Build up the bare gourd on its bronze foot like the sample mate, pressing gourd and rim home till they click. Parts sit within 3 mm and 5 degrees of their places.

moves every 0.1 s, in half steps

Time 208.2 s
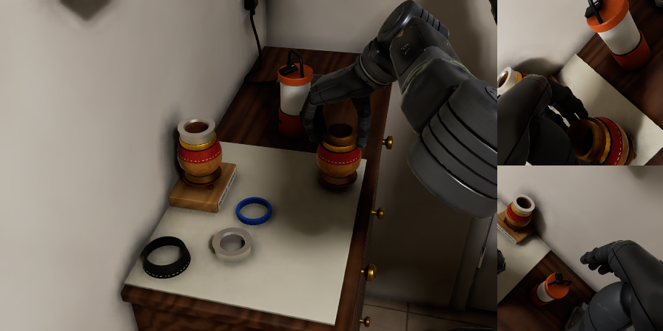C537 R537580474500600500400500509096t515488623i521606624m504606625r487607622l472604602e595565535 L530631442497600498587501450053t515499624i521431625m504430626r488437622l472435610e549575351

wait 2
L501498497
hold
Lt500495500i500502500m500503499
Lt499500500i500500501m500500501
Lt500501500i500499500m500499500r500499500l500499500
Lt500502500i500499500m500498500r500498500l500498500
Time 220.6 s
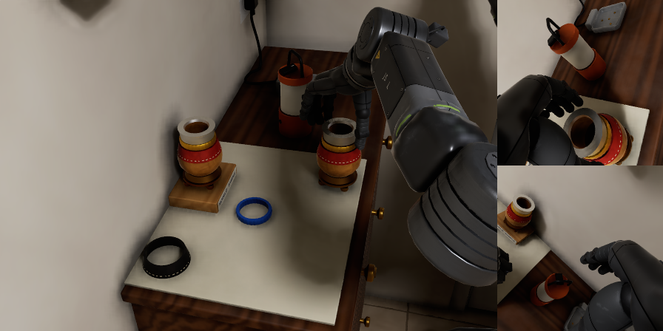C537 R537580474500600500400500509096t515488623i521606624m504606625r487607622l472604602e595565535 L532628440500600500550500413074t515498625i521409625m504409625r488408622l472407608e548585340

L502476499503500501500
L501470502
L501472502
hold
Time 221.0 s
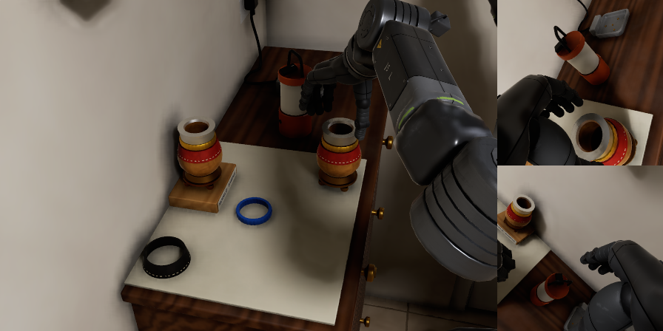C537 R537580473500600500400500509096t515488623i521606624m504606625r487607622l472604602e595565535 L532623440499600501550501413074t515498625i521409625m504409625r488408622l472407608e548583340

hold
hold
Lt500498500i500503500m500503500r500503500l500502501
Lt500492500i500508500m500508500r500508500l500508501
Lt500488500i500512500m500512500r500512500l500512501
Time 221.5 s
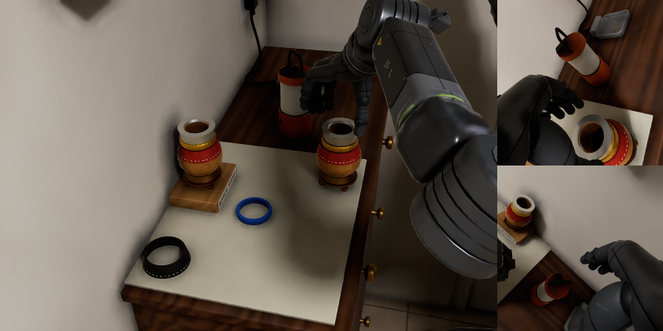C537 R537580474500600500400500509096t515488623i521606624m504606625r487607622l472604602e595565535 L532623440499600501550501413064t515493625i521415625m504414625r488414622l472413609e548583340

Lt500489500i500512500m500512500r500512500l500512500
Lt500490500i500505500m500505500r500505500l500505500
Lt500497500i500505500m500505500r500505500l500504500
Lt500498500
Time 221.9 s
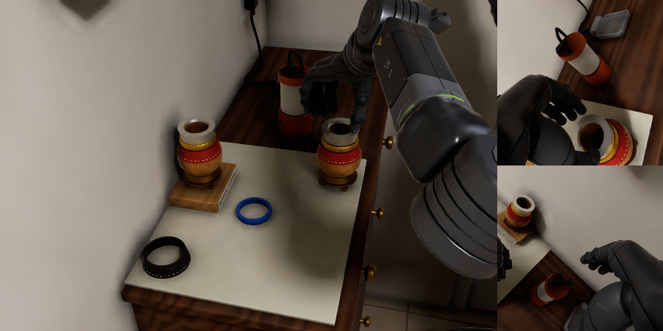C537 R537580474500600500400500509096t515488623i521606624m504606625r487607622l472604602e595565535 L532623440499600501550501413044t515483625i521424625m504424625r488423622l472422609e548583340

Lt500497500m500502500
Lt501483497i500509499m500505499
Lt500497500i500502500m500501500
Lt499503500i500498500m500499500
